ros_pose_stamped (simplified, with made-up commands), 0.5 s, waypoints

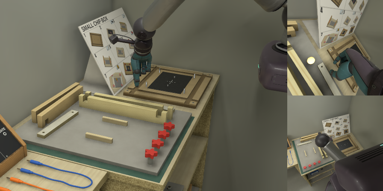R 580 -11 92, -8 14 -99, 41 -90 -16, 12, tips 15 27 124, 16 65 125, 6 43 74, -10 40 66, -21 39 59. Base. Camera 133 1230 630, 29 -86 -41, -94 -34 4
pose: {position: {x: 0.5803, y: -0.0106, z: 0.0919}, orientation: {x: -0.973, y: -0.214, z: 0.023, w: 0.079}}
gripper: {position: 0.0117}
thumb: {thumb_x: 0.0153, thumb_y: 0.0272, thumb_z: 0.1243}
index: {index_x: 0.0156, index_y: 0.0647, index_z: 0.1251}
middle: {middle_x: 0.0062, middle_y: 0.0432, middle_z: 0.0740}
ring: {ring_x: -0.0098, ring_y: 0.0401, ring_z: 0.0658}
little: {little_x: -0.0210, little_y: 0.0392, little_z: 0.0593}
base: {forward: 0.0000, left: 0.0000, turn_left: 0.000}

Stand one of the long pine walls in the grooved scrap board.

pose: {position: {x: 0.5796, y: 0.0733, z: 0.0867}, orientation: {x: -1.000, y: -0.009, z: 0.001, w: -0.004}}
gripper: {position: 0.0124}
thumb: {thumb_x: 0.0152, thumb_y: 0.0273, thumb_z: 0.1242}
index: {index_x: 0.0147, index_y: 0.0664, index_z: 0.1250}
middle: {middle_x: 0.0061, middle_y: 0.0432, middle_z: 0.0746}
ring: {ring_x: -0.0098, ring_y: 0.0405, ring_z: 0.0667}
little: {little_x: -0.0212, little_y: 0.0393, little_z: 0.0595}
base: {forward: -0.0006, left: 0.0005, turn_left: 0.000}
